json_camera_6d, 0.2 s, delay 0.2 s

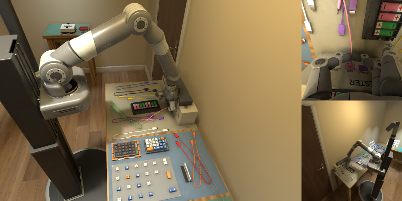R 124 45 1220, 0 73 68, -27 -66 70, 0, tips 0 -12 159, 30 102 174, 0 8 161, -30 95 176. Base. Camera 1716, 7 -73 -68
{"arm": {"position": [0.124, 0.045, 1.220], "rotation": [-0.962, 0.182, -0.201, -0.271, -0.656, 0.704], "gripper": 0.000, "thumb": [0.000, -0.012, 0.159], "index": [0.030, 0.102, 0.174], "middle": [0.000, 0.008, 0.161], "ring": [-0.030, 0.095, 0.176]}, "base": [0.000, 0.000, 0.000]}

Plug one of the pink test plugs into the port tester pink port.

{"arm": {"position": [0.143, 0.037, 1.219], "rotation": [-0.960, 0.208, -0.186, -0.278, -0.655, 0.702], "gripper": 0.000, "thumb": [0.000, 0.011, 0.142], "index": [0.030, 0.108, 0.169], "middle": [0.000, -0.026, 0.133], "ring": [-0.030, 0.095, 0.176]}, "base": [0.000, 0.000, 0.000]}
